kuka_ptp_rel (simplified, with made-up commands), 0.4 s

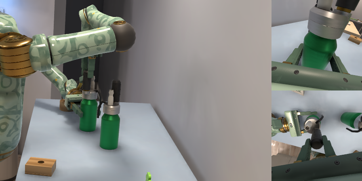R joints 110 17 -88 101 -115 114 43, 423 -20 1089, 1 0 -100, 7 -100 0, 30. L joints 82 34 -113 90 1 41 -139, 446 -16 929, -8 -98 -19, -100 8 0, 65. Torso joints 329. Base. Camera -405 -1426 1457, 58 77 -25, 81 -58 9

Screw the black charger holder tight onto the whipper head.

R: PTP_REL {A1 -4.74, A2 0.19, A3 4.92, A4 0.59, A5 -7.31, A6 6.02, A7 45.51}
R: GRIP(22.1)
L: PTP_REL {A1 -2.54, A2 1.71, A3 2.43, A4 2.95, A5 2.95, A6 -6.10, A7 -0.06}
L: GRIP(54.9)
SET_torso({t1 2.3})
